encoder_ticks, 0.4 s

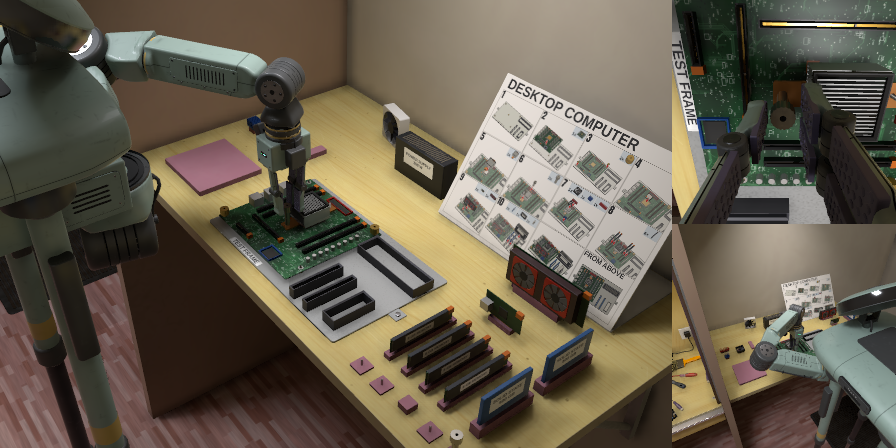R joints -77 111 75 131 65 87 -147, 564 37 927, 1 0 -100, 100 1 1, 24. Torso joints 619. Base. Camera -71 -976 1761, 48 65 -60, 80 -59 0
1169,3308,2896,3539,2789,3039,381,24,619,0,0,2048

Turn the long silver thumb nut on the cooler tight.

1168,3314,2899,3539,2787,3034,309,11,619,0,0,2048
